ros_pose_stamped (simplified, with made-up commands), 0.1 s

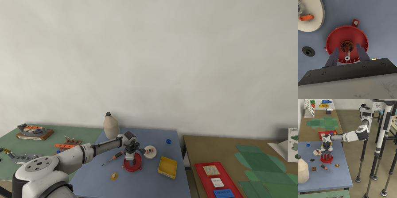R 658 109 33, 0 0 -100, -100 6 0, 53. Base. Camera 261 -1 747, 87 -1 -49, -1 -100 0
pose: {position: {x: 0.6580, y: 0.1094, z: 0.0326}, orientation: {x: 0.685, y: -0.729, z: -0.001, w: 0.001}}
gripper: {position: 0.0533}
base: {forward: 0.0000, left: 0.0000, turn_left: 0.000}

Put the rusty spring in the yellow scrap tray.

pose: {position: {x: 0.6585, y: 0.1091, z: 0.0248}, orientation: {x: 0.685, y: -0.729, z: -0.001, w: 0.001}}
base: {forward: -0.0001, left: 0.0001, turn_left: 0.000}
